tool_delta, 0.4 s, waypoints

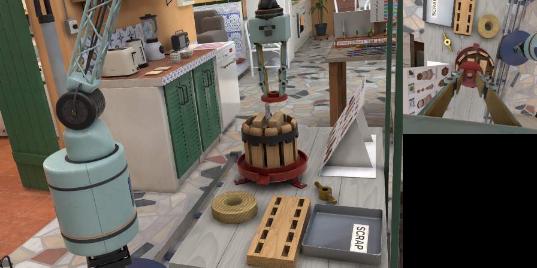R 203 354 1389, -1 100 0, -93 -1 36, 39. Base. Camera 690, -4 33 94, 99 13 0

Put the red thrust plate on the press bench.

R520395503501500500488 B500500500
